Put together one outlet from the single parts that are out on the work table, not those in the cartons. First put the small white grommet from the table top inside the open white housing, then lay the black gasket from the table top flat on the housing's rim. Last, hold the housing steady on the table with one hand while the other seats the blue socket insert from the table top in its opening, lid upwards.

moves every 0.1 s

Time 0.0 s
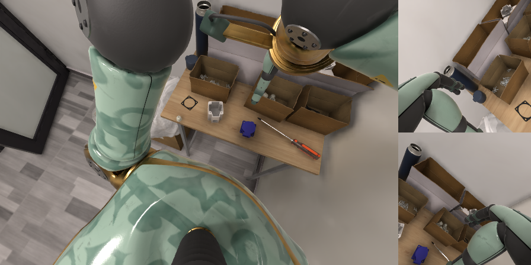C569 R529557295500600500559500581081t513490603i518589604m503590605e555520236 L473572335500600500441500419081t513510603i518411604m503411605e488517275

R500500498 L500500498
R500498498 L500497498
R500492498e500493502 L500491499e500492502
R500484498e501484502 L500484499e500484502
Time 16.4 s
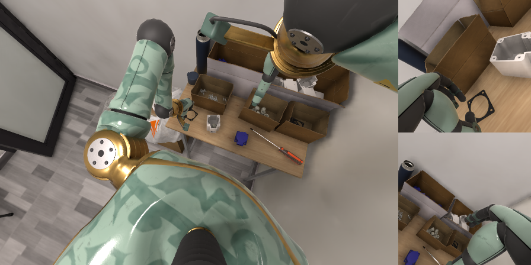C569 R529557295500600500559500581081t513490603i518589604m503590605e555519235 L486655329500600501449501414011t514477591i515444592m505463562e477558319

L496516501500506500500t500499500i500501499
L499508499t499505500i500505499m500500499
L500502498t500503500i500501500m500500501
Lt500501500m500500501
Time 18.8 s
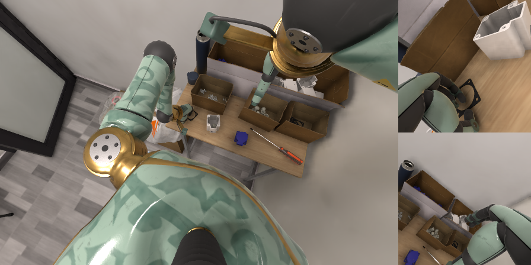C569 R529557295500600500559500581081t513490603i518589604m503590605e555519235 L485666330501600500446501416006t514474590i515448591m505464562e476571320

Li500504500
Lt500497500i500504501
Li500504501
Lt500498500i500504501
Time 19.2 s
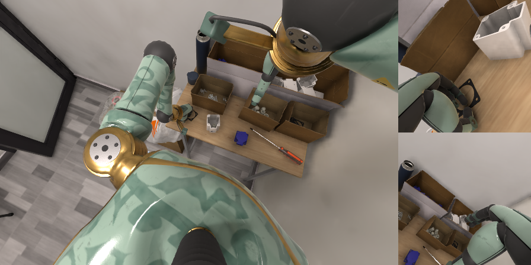C569 R529557295500600500559500581081t513490603i518589604m503590605e555519236 L486666331501600500446501416000t514470590i515453591m505464562e476571320

Lt500497500i500504500
Lt500496500i500504500
hold
Lt501501500i500499501
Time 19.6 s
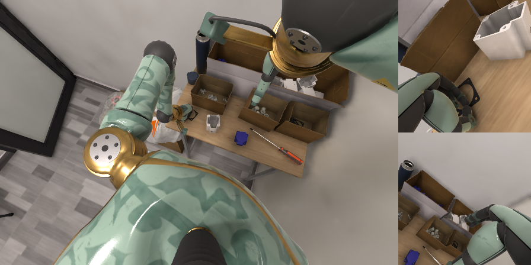C569 R529557295500600500559500581081t513490603i518589604m503590605e555519235 L485666330501600500446501416000t514468591i516456591m505464562e476570320

Lt501499499i500502499m500500499
Lt501497498i501503498m500500497
hold
Lm500500497
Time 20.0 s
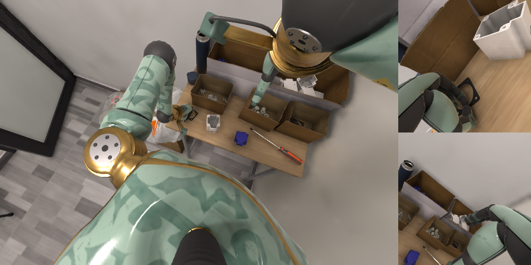C569 R529557295500600500559500581081t513490603i518589604m503590605e555519235 L485666330501600500446501416000t514468590i516456591m505463561e476571320

Lm500500497
hold
Lm500500497
hold
L500498498
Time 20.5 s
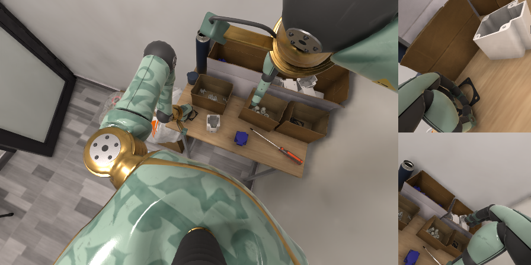C569 R529557295500600500559500581081t513490603i518589604m503590605e555519235 L485666330501600500446501416000t515468590i516456591m505463556e476571320

L500494498m500499498
L500491499
L500488498
L500487498
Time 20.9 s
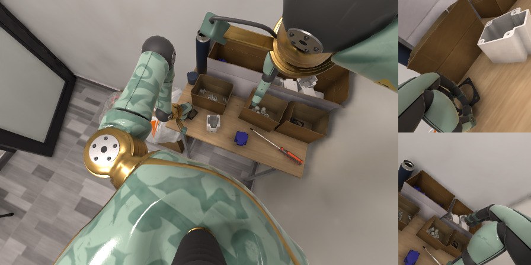C569 R529557295500600500559500581081t513490603i518589604m503590605e555519235 L485663330500600500446500416000t515468590i516456591m505462554e476567320

L500488498
L500493498
L500498499
hold
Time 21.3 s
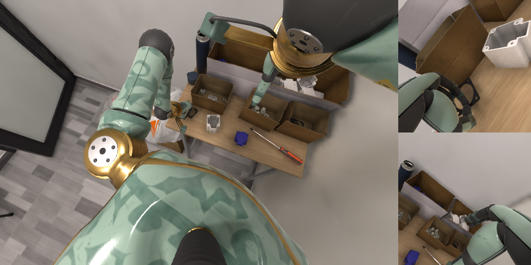C569 R529557295500600500559500581081t513490603i518589604m503590605e555519235 L485660330500600500446500416000t515468590i516456591m505462554e476564320

hold
L500493499
L501485498500501500500
L504478497500504500500
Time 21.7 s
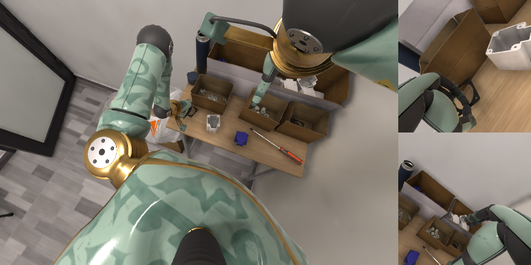C569 R529557295500600500559500581081t513490603i518589604m503590605e555519235 L485657330500600500445500416000t515468590i516456591m505462554e476560319

L506476496501507500500
L510482495501511500500
L513491494500514500500
L514497494500516500500
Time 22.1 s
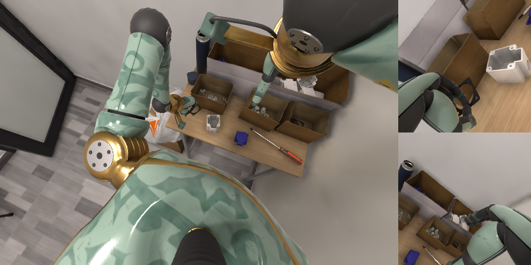C569 R529557295500600500559500581081t513490603i518589604m503590605e555519235 L490649329500600501433501426000t515468590i516456591m505462554e476552318

L515499494500516500500
L515500493500516500500
L514501493500516500500
L514501493500516500500
